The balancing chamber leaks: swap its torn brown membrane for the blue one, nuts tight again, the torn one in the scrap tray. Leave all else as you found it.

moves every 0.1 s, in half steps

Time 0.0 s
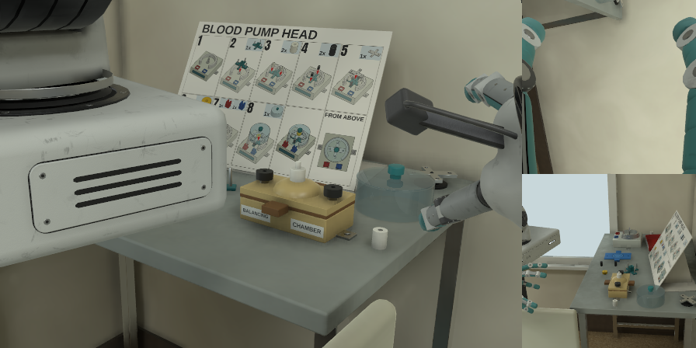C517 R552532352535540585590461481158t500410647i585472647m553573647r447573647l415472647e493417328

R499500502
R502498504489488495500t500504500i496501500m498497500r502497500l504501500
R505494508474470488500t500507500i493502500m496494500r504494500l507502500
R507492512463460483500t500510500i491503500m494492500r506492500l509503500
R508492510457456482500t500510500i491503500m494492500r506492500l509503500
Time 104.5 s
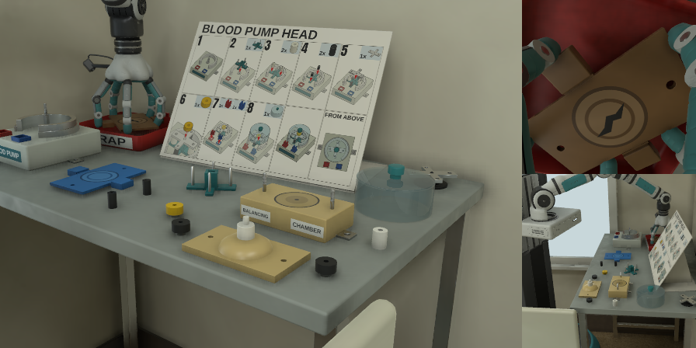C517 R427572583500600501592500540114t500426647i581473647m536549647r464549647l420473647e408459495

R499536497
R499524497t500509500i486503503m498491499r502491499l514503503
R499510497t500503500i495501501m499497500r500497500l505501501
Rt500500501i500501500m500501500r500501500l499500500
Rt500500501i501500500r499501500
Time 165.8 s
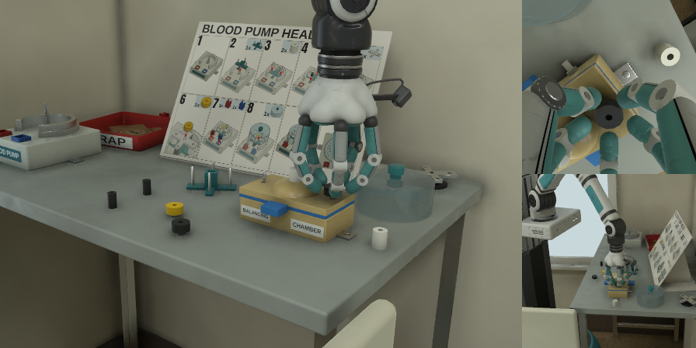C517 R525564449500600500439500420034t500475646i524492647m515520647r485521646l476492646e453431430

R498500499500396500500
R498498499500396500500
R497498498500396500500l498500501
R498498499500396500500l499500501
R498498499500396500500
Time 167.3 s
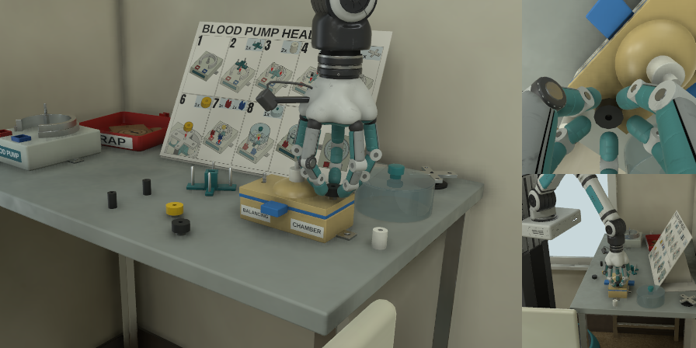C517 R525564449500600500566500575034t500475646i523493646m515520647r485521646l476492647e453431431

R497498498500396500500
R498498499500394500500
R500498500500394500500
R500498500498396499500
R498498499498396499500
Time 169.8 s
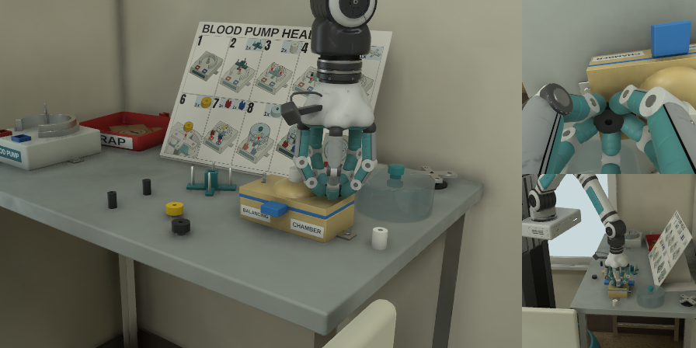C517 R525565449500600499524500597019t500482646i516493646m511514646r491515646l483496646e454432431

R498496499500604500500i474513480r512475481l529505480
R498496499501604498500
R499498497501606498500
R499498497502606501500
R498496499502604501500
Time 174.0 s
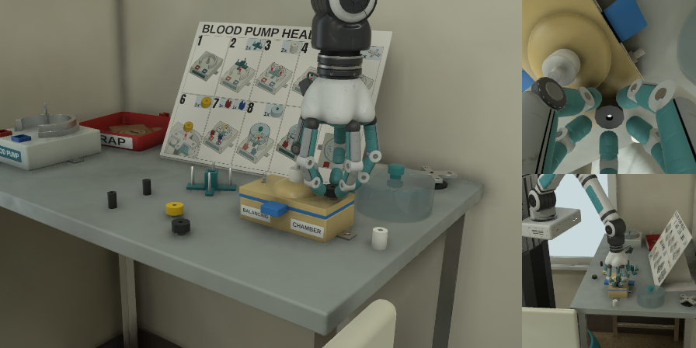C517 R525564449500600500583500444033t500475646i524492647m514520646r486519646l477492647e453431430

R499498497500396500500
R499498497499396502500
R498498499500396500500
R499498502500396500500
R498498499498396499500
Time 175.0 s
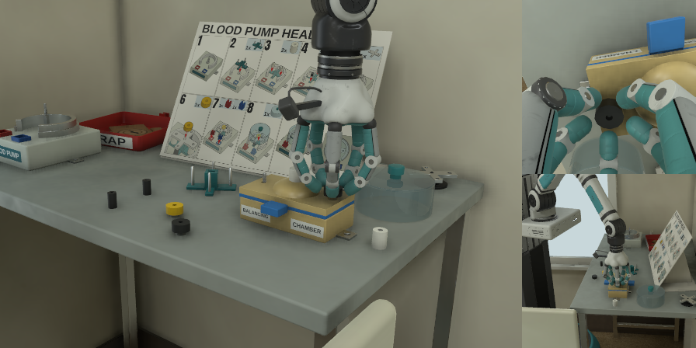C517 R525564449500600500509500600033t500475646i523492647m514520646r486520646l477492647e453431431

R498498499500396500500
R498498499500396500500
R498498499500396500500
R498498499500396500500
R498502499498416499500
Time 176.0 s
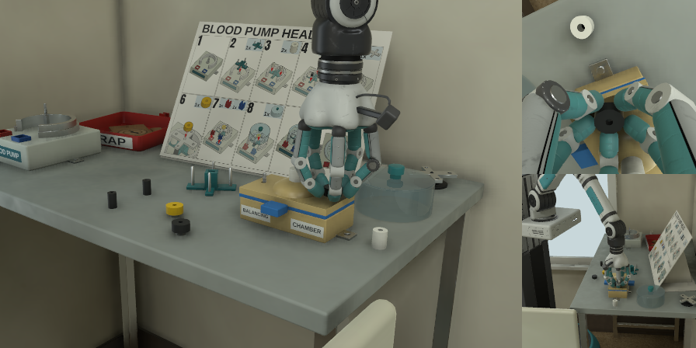C517 R526565449500600500408500539027t500478646i520493647m513517646r487517646l480494647e454432431

Rt500504500i495502500m497496500r503496500l506502499
Rt500501500i498501499m499499499r501498499l503501499
R498498499500502500500t500510495i485505491m490487491r510487491l517505490
R498498499500530500500t500519488i473509480m483477480r517477480l529509479
R498498499500572500500t500524483i467511473m479472473r521472473l535511471
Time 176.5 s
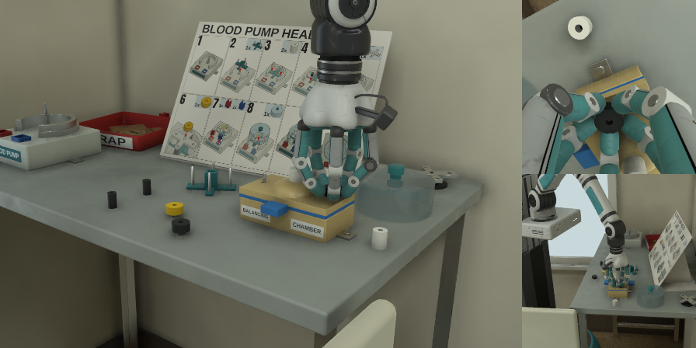C517 R526565449500600500409500542021t500481646i517494646m511515646r490515646l483494647e454432431

R498496499500596500500m480472475r519472475l533511473
R498496499500600500500t500523485i468511475m481472476
R498496499500600500500t500522485m482472476l532512474
R498496499500602500500
R498496499501602498500
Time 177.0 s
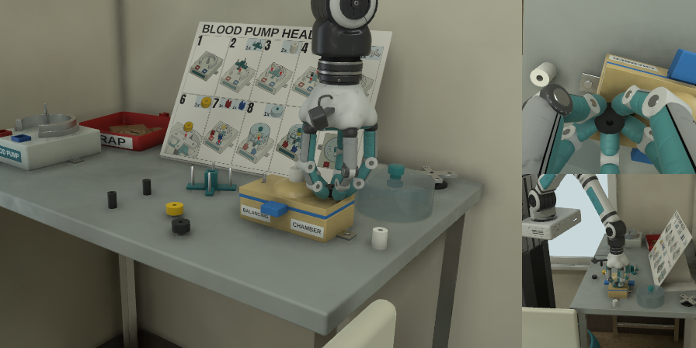C517 R526566449500600499485501599019t500482645i517495646m510515645r490514645l484494646e454432431

R498496499501602498500
R498496499500602500500
R498496499502600501500
R498496499501600498500
R498496499500602500500
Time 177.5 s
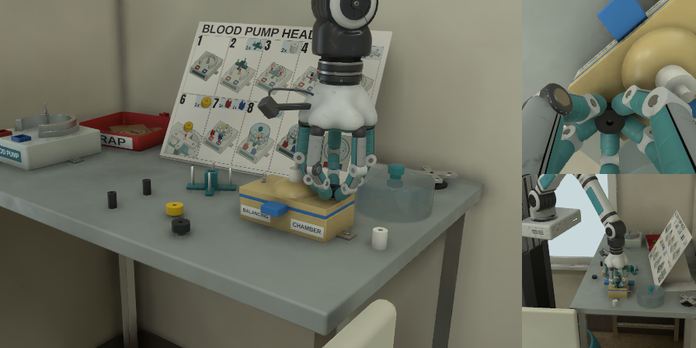C517 R526566448500600500573500569019t500482645i517495646m510515645r491515645l484494646e454432431

R497496501500602500500
R498496499500604500500i467510474m483471475r517472475l531513474
R498496499501602498500
R498496499501592498500
R498496499500582500500i468512475m481473476r516471476l532510475
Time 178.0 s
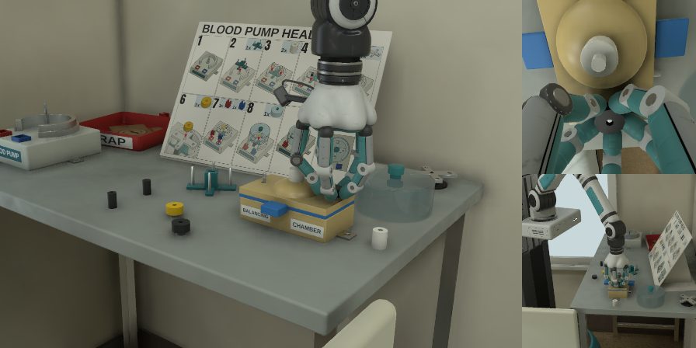C517 R525566449500600500598500482019t500483645i515491645m513512645r494516645l483498646e454432431

R498496499500578500500i470516475r513469476l534506475
R498494499500576500500t500519488i475518479m479481481r507470480l531500479
R498494499501576498500t500514492i482519485m480487487r500473486l526496485
R500494500501576498500t500516491i480521483m478486485r501471484l528495484
R498494499500576500500t500518489i477522480m476484482r503468481l531495480
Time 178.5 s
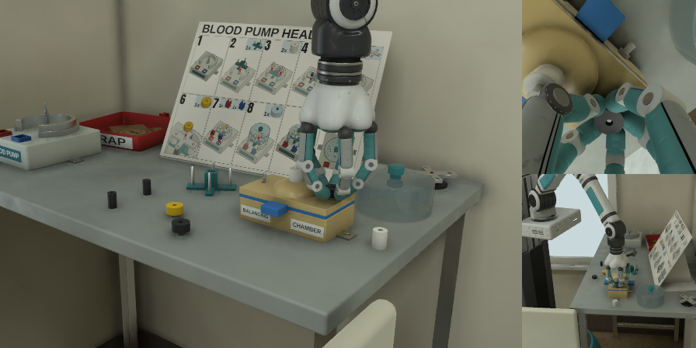C517 R525566449500600500567500426019t500483645i514489645m514510645r496517645l483500646e454432431

R498496499500576500500t500517489i479521481m479484483r504471482l530498480
R497496498500576500500t500517490i480518483m484483485r507473483l530502480
R494496498500576500500t500519488i477517481m485479483r512472479l534505476
R494496498501576498500t500522486i474516478m483476480r515470476l537507473
R494496498501576498500t500523485i473517476m482476478r515468474l538507471
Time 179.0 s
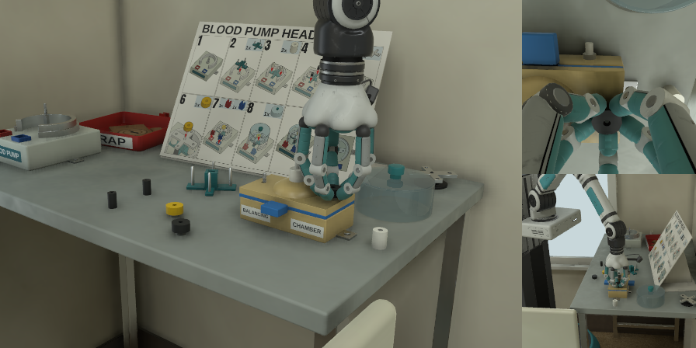C517 R526566448500600500494500400019t500482645i515494645m509514645r489515646l482494647e454432431

R496496499500576500500
R496496499500576500500
R494496501500578500500l537506472
R494496501501578498500
R497496501501578498500i473519476m480477478r512466474l538504471
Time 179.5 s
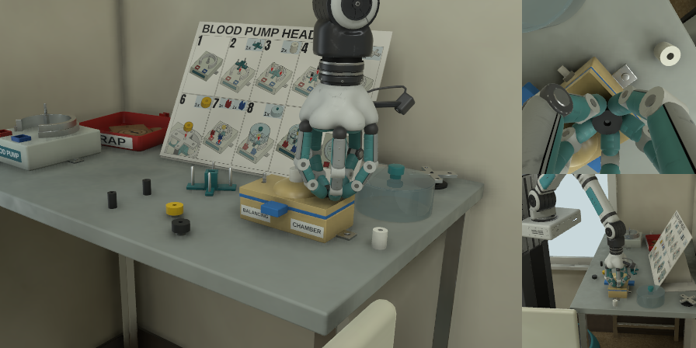C517 R526566448500600500430500429019t500482645i514493645m510513645r490515646l482496647e454432430

R497496501500570500500
R497496501500542500500i474521476m479478478r510465474l538502471
hold
Ri474522476m478479478l538501472
hold
Rt500516490i478514483m485484486r511474481l529502481
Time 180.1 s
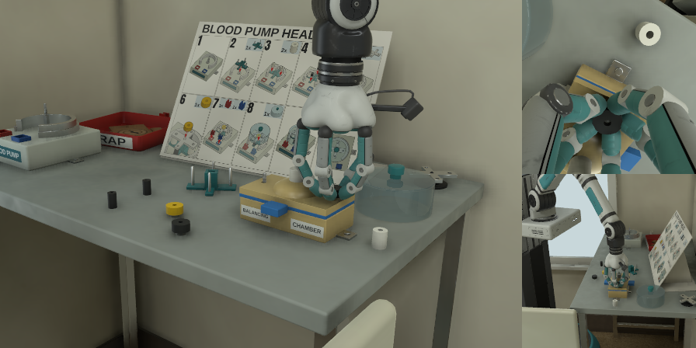C517 R526566448500600501411500455018t500482645i514492645m511512645r491516646l482496646e454432430

Rt500505497i494505496m495495496r502492496l509500496
Rt500499500i501500500m500501500r499500500l500499500
Rr499500500l499499500
Rm499500500r499500500
Rt500500499i500501499m499500499r498499499l500499499
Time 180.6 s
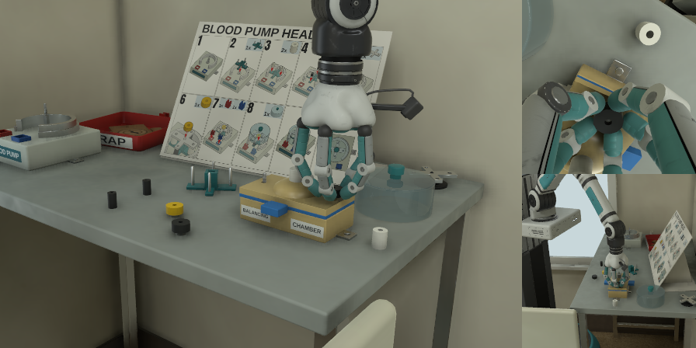C517 R526565448500600500411500455023t500480646i516490646m513514646r492518646l480496647e454432430

R497492501t500499499i501501499m500500499r498499499l500499499
R497474501t500495500i505500500m502505499r495503500l495497500
R494456498499496497500t500493501i509500500m503507500r494504500l494497500
R478450497502480494500i508501501m503507501l495497501
R462454496502462489500t500498501i505501501m501504501
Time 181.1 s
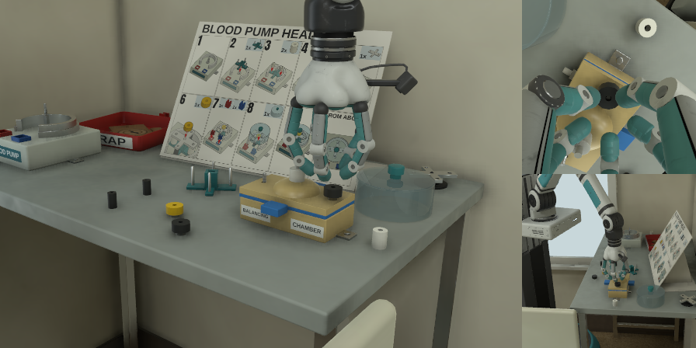C517 R523557448503600501416504446036t500473646i525491646m516520646r485522646l475493647e449427429

R447464494500448481500r499501501
R435476493499434473500l500499500
R421486494496422469500
R412494493492414468500t500499500
R406498491485408476500
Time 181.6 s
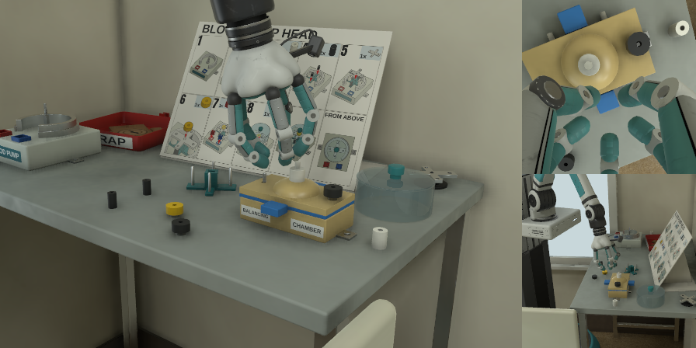C517 R503552447527596508474515405037t500473646i525492646m516521646r484522647l475492647e428412426

R406500491478408486500
R412502493477410499500
R418504494475414510500
R427512495475420520500
R434522495479424525500
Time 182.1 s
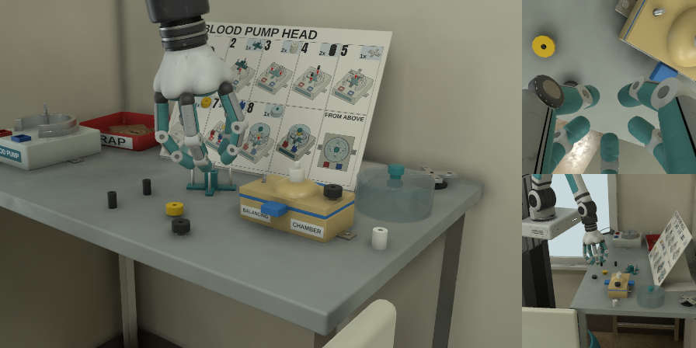C517 R480554446515599505552497415038t500473646i525492646m516521646r484522647l475492647e417407424

R447536494484428525500
R457548496487434523500
R473550497492456516500
R489544498496480507500
R497526498499492502500
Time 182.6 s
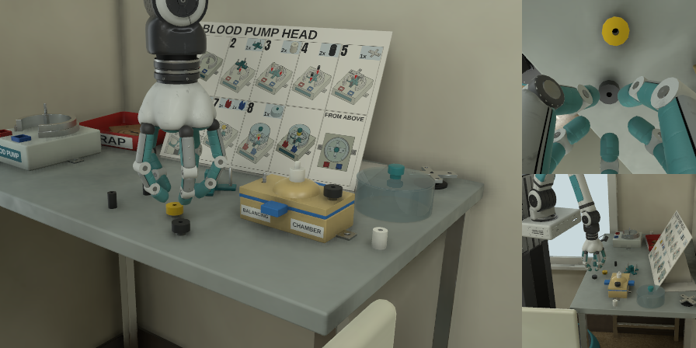C517 R471566445499600499583500444038t500473646i525492646m516521646r484522647l475492647e428412429

hold
hold
hold
hold
R501516498
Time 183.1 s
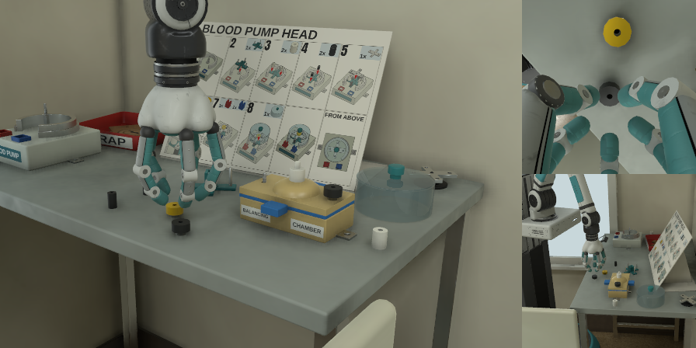C517 R472567445500600500583500445038t500473646i525492646m516521646r484522647l475492647e429413429

R501534498
R499542497
R499540497
R500532500
R500522500501500498500t500501500i499501500r501498500l502501500
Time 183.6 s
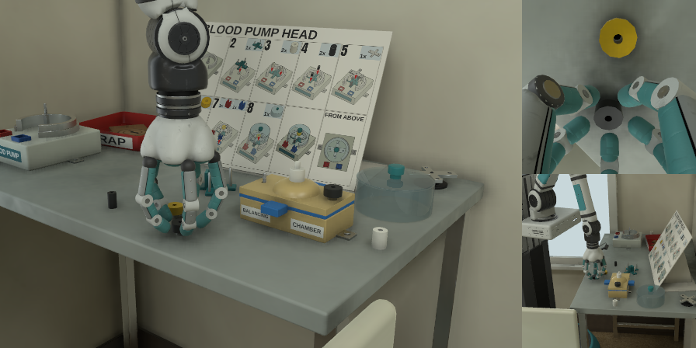C517 R472577445499600500583500444038t500473646i525492646m516521646r484522647l475492647e438419433

R498510499t500505500i496502500m498497501r503495500l505502500
Rl505502500
Rt500505500i495501500m497496500r503495500l506502500
R499500497t500505500i495501500m496495500r503495500l506502500
Rt500505500i495501500m496495500r503495500l506502500
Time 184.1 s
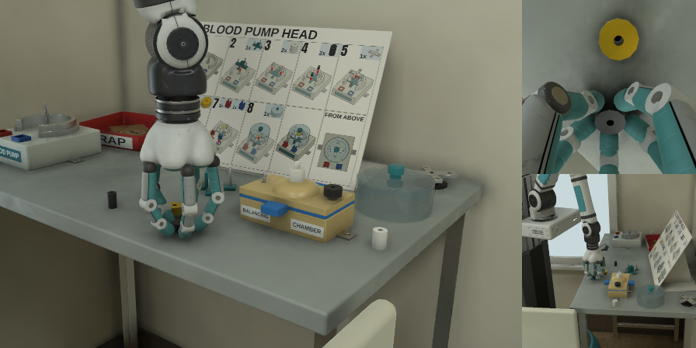C517 R472578445500600500583500444026t500479647i520493647m513517647r488517647l481494647e439420433

Rt500505500i495502500m497495500r504495500
Rt500501499i498501499m498498498r502498498l503501498
Rt500508495i488504493m492489492r508489492l514504492
R498496499t500516490i477507485m485480484r514481484l524508483
R498478499500492500500t500520487i471509479m481475479r518476479l530510478
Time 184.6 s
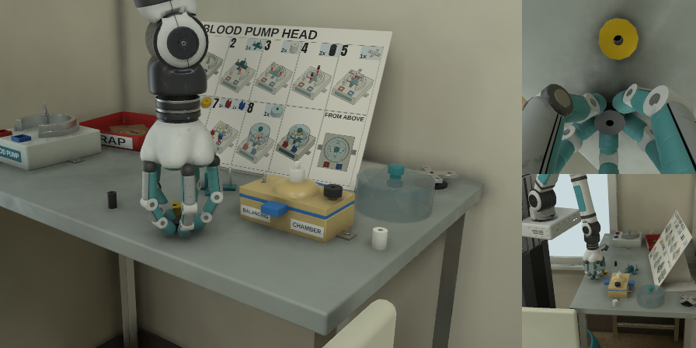C517 R472578445500600500584500445019t500482646i518494646m512515646r490513646l483495647e439420433

R498456499500480500500i472509480m482476480r517477480
R503442502500454500500m482477481r517477481
R508438505500426500500t500519489i472508481l529508480
R517440511500414500500
R523446515500410500500
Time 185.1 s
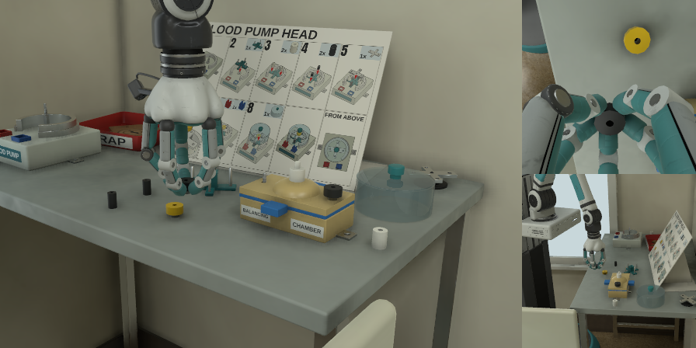C517 R474562447500600500600500501019t500483646i518495646m511514646r490513646l483495646e427412429

R533454522500408500500
R542464530500406500500
R549478534500404500500
R554490538500402500500
R556496539500400500500
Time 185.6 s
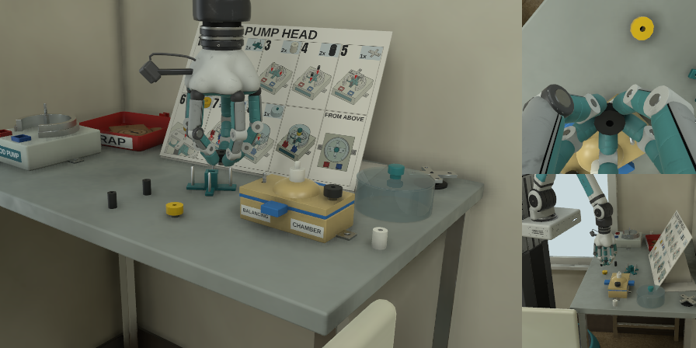C517 R487556456500600500560500580019t500483646i518495646m511514646r490513646l483495646e428413431

R556500539498400499500t500519488i472507481m481478481r518478481
R554504538500402500500
R551508536501408498500
R537518527501434498500
R523522515501464498500
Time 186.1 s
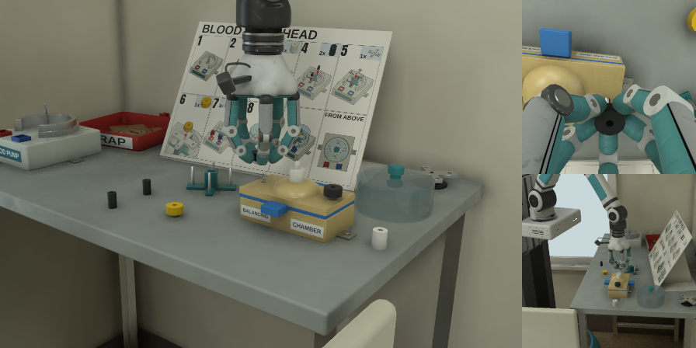C517 R500559466500600500488500599019t500483646i518495646m511515646r490513646l483495646e438420437

R510514507500486500500
hold
R498500499501500498500i472506481r518479481l530508479
hold
hold
hold
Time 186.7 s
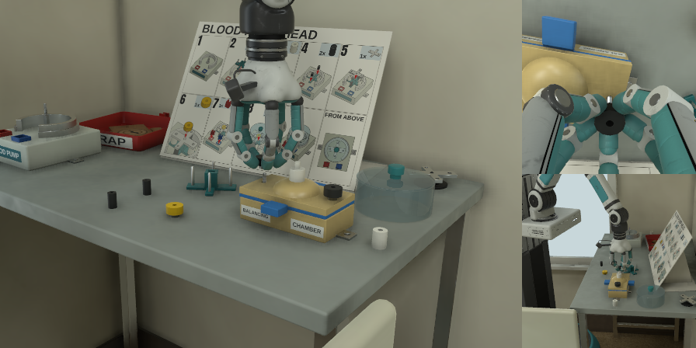C517 R501560467500600500484500599019t500483646i518494646m511515646r490513646l483495646e439422438

R499502497
R499508497
R499510497
R500508500
R500508500
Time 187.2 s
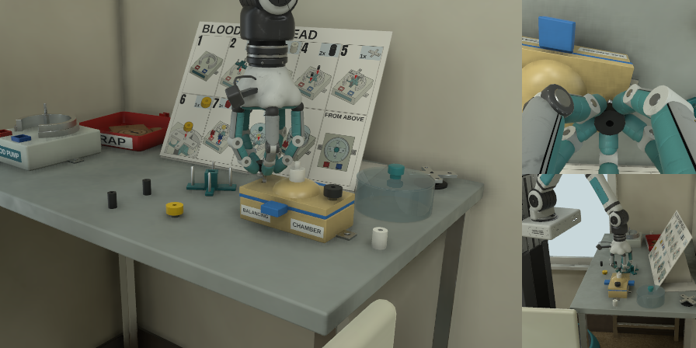C517 R502563467500600500484500599019t500483646i518494646m511515646r490513646l483495646e441423438

R499510497
R499510497i471505480
R498508499
R498504499
hold
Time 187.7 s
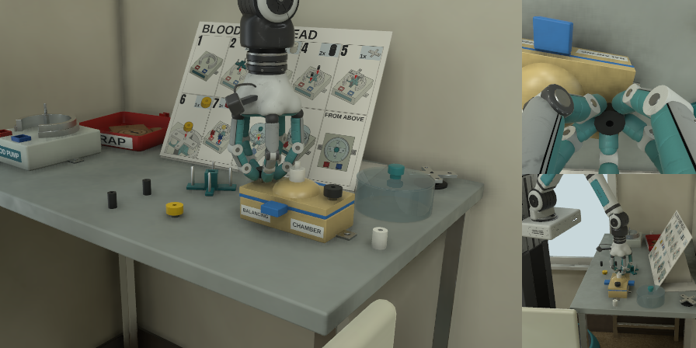C517 R502565467500600500484500599019t500483646i518494646m511514646r490513646l483495646e442424439

hold
R499500497500542500500
R499500497500586500500
R498500499500600500500
R498500499502600501500
